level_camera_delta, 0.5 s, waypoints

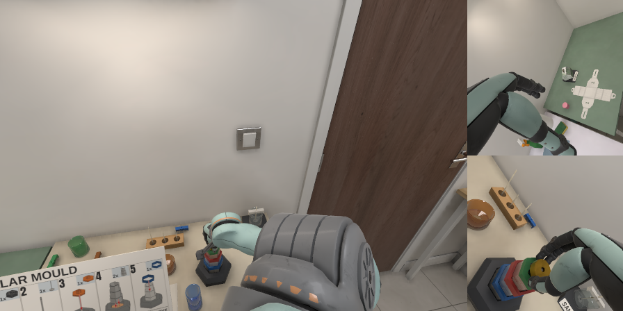R -68 645 452, 0 100 0, -44 0 90, 24, tips 12 21 104, 20 57 105, 6 59 105. L -472 191 -399, 0 100 0, 92 0 -39, 81, tips 13 10 103, 18 -89 104, 3 -90 105. Base. Head -67 33. Camera 787, 0 55 83, 100 0 0

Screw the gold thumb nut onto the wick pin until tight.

R501501500499446500506t500498500i500504500m500502500 L502499501500500500500 B500500500 E500500
